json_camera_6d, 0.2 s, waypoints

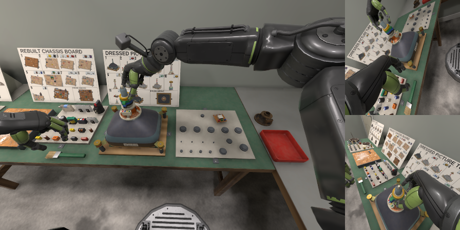R -165 -82 465, -42 78 45, -54 -62 57, 31, tips 14 15 125, 15 79 126, 7 43 73, -10 39 62, -22 39 58. L -379 84 408, -1 67 74, -73 50 -46, 41, tips 15 -19 124, 24 -75 125, 7 -75 125, -10 -40 66, -22 -40 59. Base. Head 2 47. Camera 526, 0 -68 -73
{"right": {"position": [-0.165, -0.082, 0.465], "rotation": [-0.724, 0.007, -0.690, -0.544, -0.620, 0.565], "gripper": 0.031, "thumb": [0.014, 0.015, 0.125], "index": [0.015, 0.079, 0.126], "middle": [0.007, 0.043, 0.073], "ring": [-0.010, 0.039, 0.062], "little": [-0.022, 0.039, 0.058]}, "left": {"position": [-0.379, 0.084, 0.408], "rotation": [0.679, 0.546, -0.491, -0.734, 0.497, -0.463], "gripper": 0.041, "thumb": [0.015, -0.019, 0.124], "index": [0.024, -0.075, 0.125], "middle": [0.007, -0.075, 0.125], "ring": [-0.010, -0.040, 0.066], "little": [-0.022, -0.040, 0.059]}, "base": [0.000, 0.000, 0.000], "head": [0.031, 0.821]}

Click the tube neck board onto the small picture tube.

{"right": {"position": [-0.141, -0.100, 0.467], "rotation": [-0.724, 0.006, -0.690, -0.544, -0.620, 0.565], "gripper": 0.031, "thumb": [0.015, 0.015, 0.125], "index": [0.015, 0.079, 0.125], "middle": [0.007, 0.043, 0.074], "ring": [-0.010, 0.039, 0.063], "little": [-0.022, 0.039, 0.059]}, "left": {"position": [-0.378, 0.084, 0.408], "rotation": [0.679, 0.546, -0.490, -0.734, 0.497, -0.463], "gripper": 0.041, "thumb": [0.015, -0.019, 0.124], "index": [0.024, -0.075, 0.125], "middle": [0.007, -0.075, 0.125], "ring": [-0.010, -0.040, 0.066], "little": [-0.022, -0.040, 0.059]}, "base": [0.000, 0.000, 0.000], "head": [0.030, 0.821]}
